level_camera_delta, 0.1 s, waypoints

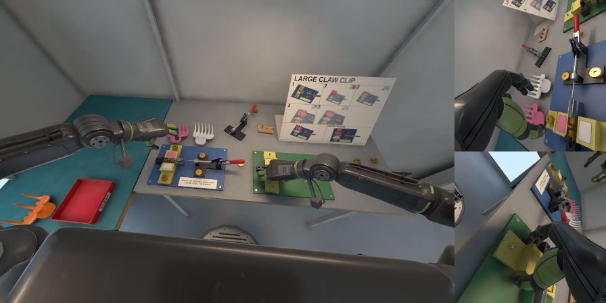R 184 582 259, 3 95 30, -100 1 8, 63, tips 15 6 125, 24 84 126, 6 84 126, -10 42 57, -22 41 52. L -230 452 349, -1 95 30, -83 16 -54, 66, tips 15 -6 124, 24 -87 125, 6 -87 125, -10 -40 66, -22 -39 59. Base. Head 5 56. Camera 611, 0 83 56, 100 0 0

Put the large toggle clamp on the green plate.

R500500500500500500503t500500500i500503500m500502500r500499505l501499505 L500500500500501500501t500500500i500500500m500499500r500500500l500500500 E499497
